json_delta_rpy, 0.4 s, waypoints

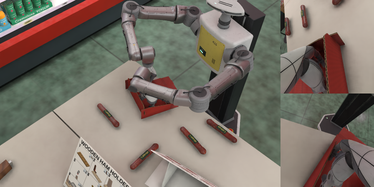R 539 -95 48, 57 -8 -82, -81 11 -57, 28, tips 15 20 122, 16 81 123, 7 47 80, -11 43 71. L 593 42 17, 2 -41 -91, 34 -86 39, 27, tips 15 -20 122, 17 -81 123, 7 -47 80, -11 -44 72. Base. Camera 1235 1050 1512, -33 -55 -76, -86 51 0

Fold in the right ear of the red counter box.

{"right": {"position": {"x": -15.0, "y": 30.4, "z": 20.8}, "rotation": {"roll": 3.1, "pitch": -0.5, "yaw": 2.3}, "grip": 0.26, "thumb": {"thumb_x": 0.4, "thumb_y": 0.5, "thumb_z": 0.1}, "index": {"index_x": -0.1, "index_y": -1.4, "index_z": -0.5}, "middle": {"middle_x": 0.0, "middle_y": 0.1, "middle_z": -0.5}, "ring": {"ring_x": 0.0, "ring_y": 0.4, "ring_z": -0.8}}, "left": {"position": {"x": 0.2, "y": -0.2, "z": -11.3}, "rotation": {"roll": -1.2, "pitch": -0.1, "yaw": 0.0}, "grip": 0.36, "thumb": {"thumb_x": -0.4, "thumb_y": -0.4, "thumb_z": 0.5}, "index": {"index_x": -2.9, "index_y": -19.6, "index_z": 3.1}, "middle": {"middle_x": 0.0, "middle_y": 0.0, "middle_z": 0.1}, "ring": {"ring_x": 0.0, "ring_y": -0.2, "ring_z": -0.5}}}
